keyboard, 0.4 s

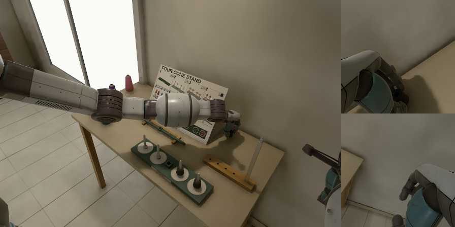R 458 547 344, 0 100 -1, 79 1 61, 20, tips 24 30 133, 25 87 135, 9 54 93. L 315 745 812, 10 99 11, -69 14 -71, 22, tips 21 -36 153, 34 -78 155, 9 -78 154. Base. Camera 789, 1 61 79, 100 -1 0

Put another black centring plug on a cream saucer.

L> a51 r33 s61 e12 x16 thumb 1 -4 -1 index -1 2 -1 middle -1 1 0
